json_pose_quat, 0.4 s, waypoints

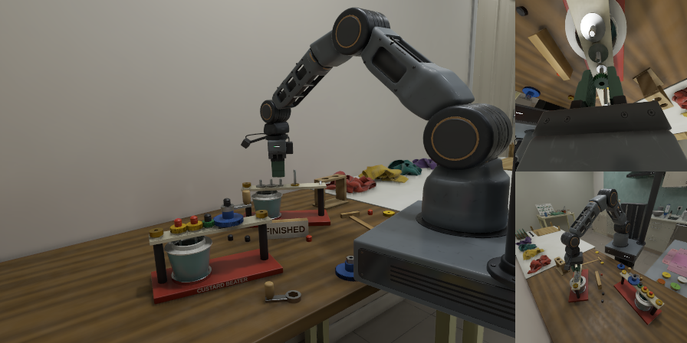R 579 -53 162, 0 0 -100, 66 -75 0, 22. Base. Camera -107 691 365, 71 -68 -19, -70 -71 -6
{"arm": {"position": [0.579, -0.053, 0.162], "rotation": [0.001, 0.935, 0.354, 0.001], "gripper": 0.022}, "base": [0.000, 0.000, 0.000]}

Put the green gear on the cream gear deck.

{"arm": {"position": [0.579, -0.053, 0.154], "rotation": [0.000, 0.935, 0.355, 0.000], "gripper": 0.016}}
